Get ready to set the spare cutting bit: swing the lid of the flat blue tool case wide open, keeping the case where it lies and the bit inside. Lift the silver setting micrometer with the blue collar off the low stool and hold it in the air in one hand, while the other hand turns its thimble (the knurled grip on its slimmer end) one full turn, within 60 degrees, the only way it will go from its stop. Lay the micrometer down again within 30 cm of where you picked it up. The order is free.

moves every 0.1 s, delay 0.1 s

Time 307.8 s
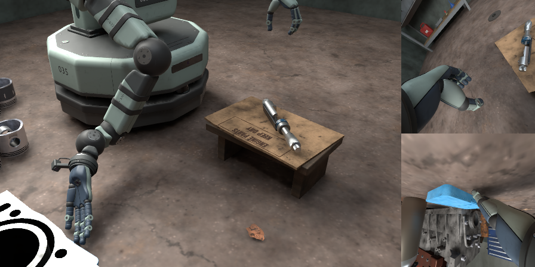C532 R424639392458475413552572454025t547587562i522620582m504629585r485622582e471584467 L557582517492599494410495544047t513491604i517431605m503431605r490431603e542494586

R495500493
R495500494
R495499494
R493498493i502500500
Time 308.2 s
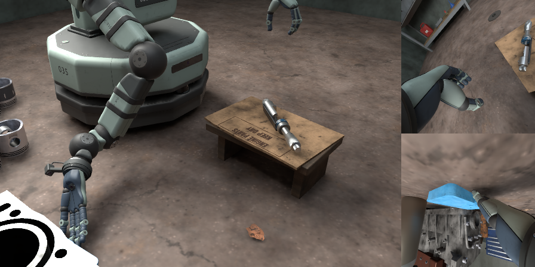C532 R422639389459475412553572455025t547587562i521620581m503629585r485622582e469586465 L557582517492599494410495544047t513491604i517431605m503431605r490431603e542494586

R492497492
R491496491499501501500m502498503
R491495489
R490495488i505498503m503496505
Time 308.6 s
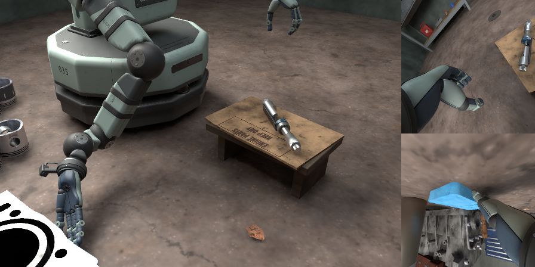C532 R420639388461478411555572458028t547587562i519623577m502632581r485622582e468585464 L557582517491599494410495544047t513491604i517431605m503431605r490431603e543494586

hold
Ri507495507m505494508
Ri508494508m505494508
Ri509493509m505493509
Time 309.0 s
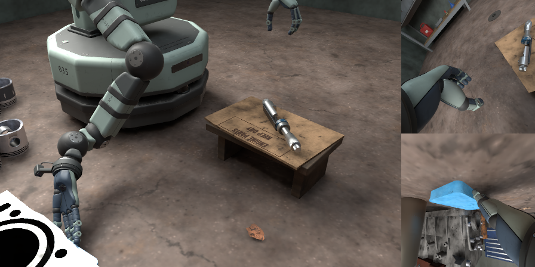C532 R419638386462480409557573461030t547588562i518626574m501634578r485622582e468585463 L557582517491599494410495544047t513491604i517431605m503431605r490431603e543494586

R494496492495505505500i509492510m506492510
R498491489498505512500i510491511m506490512
R502485486501505520500t500499502i511490511m506489513
R503483483503505523500i509490512m506488514
